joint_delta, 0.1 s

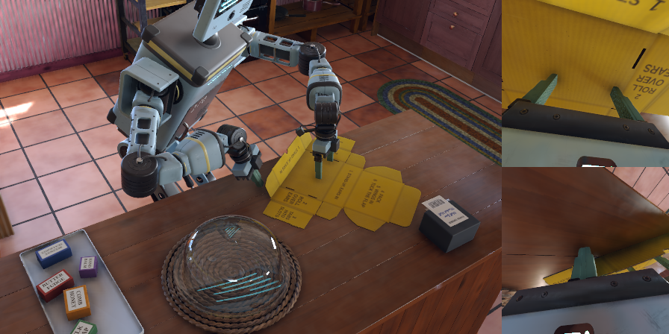R joints 104 65 -84 137 64 -69 72, 430 -204 24, 38 26 -89, -11 97 23, 0. L joints 119 6 -97 71 87 -81 65, 582 -7 16, 12 0 -99, 0 100 0, 100. Torso joints 394. Base. Camera 936 -1364 1104, -33 71 -63, 89 45 5

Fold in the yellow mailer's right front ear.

R501498501497502499499500 L487498494497498509499501 B500500500
